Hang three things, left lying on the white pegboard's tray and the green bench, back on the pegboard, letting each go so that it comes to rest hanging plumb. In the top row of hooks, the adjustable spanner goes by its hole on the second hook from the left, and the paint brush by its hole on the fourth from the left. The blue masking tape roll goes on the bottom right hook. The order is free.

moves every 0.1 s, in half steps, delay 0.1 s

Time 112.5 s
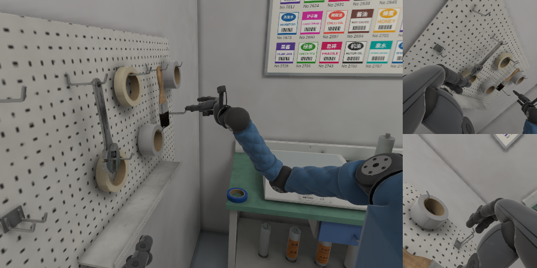C520 R496547456412514546545493589065t517509624i528590625m506590625r487540567e573603427 L495553295539513591592503460096t517513622i529394624m506393625r482393621e520610198

R554574534500496473500t500512500i499488500m500488500e594520520
R549576537498496471500t500503500i499488500m500488500e591514515
R545576540498494469500t500501500i499494500m500495500
R542578542497494467500t500501500i500495500m500495500
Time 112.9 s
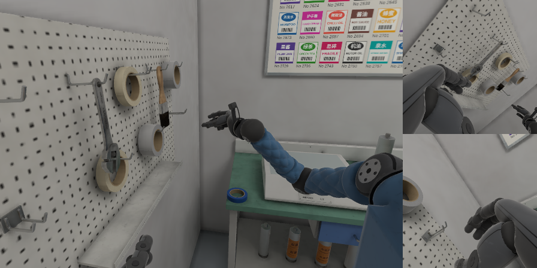C520 R507566464415533542539485591042t517518624i526576625m506576625r487540567e594607431 L495553295539513591592503460096t517513622i529394624m506393625r482393621e520610198

R540578543497494467500i500496500m500497500
R540580543499494467500i500498500m500498500e564506495
R540580543499496467500t500510498i500494499m500495499r500500498e560502494
R538578543499496467500t500503500i500499500m500499500r500500499e551502492
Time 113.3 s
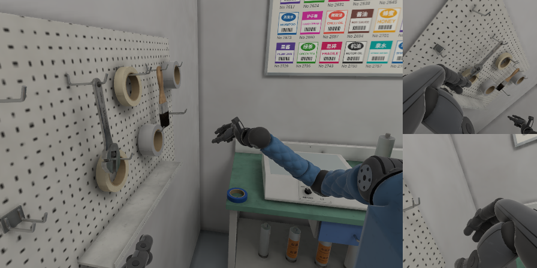C520 R516585474425554537530477593035t517521624i526573625m506573624r487540567e609609430 L495553295539513591592503460096t517513622i529394624m506393625r482393621e520610198

R538578543497494467500t500508498i500496499m500496499r500500498e542502493
R538580543497494467500t500496501i500502501m500501501r500500501e538500494
R538578543499494467500e536494495
R538578543499494467500e529490498
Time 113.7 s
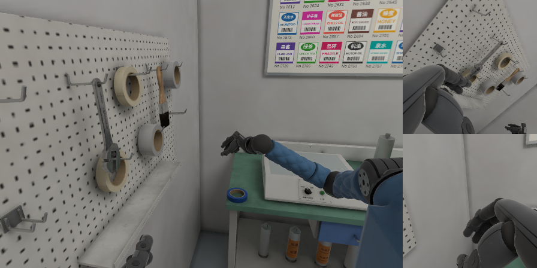C520 R524604484439572533518472594032t517523623i526572625m506572625r487540566e619609428 L495553295539513591592503460096t517513622i529394624m506393625r482393621e520610198

R538578543499494467500m500501500e524488501
R536580542499494467500e518488504
R536578542499494467500e513484505
R536580542499494467500e507482508
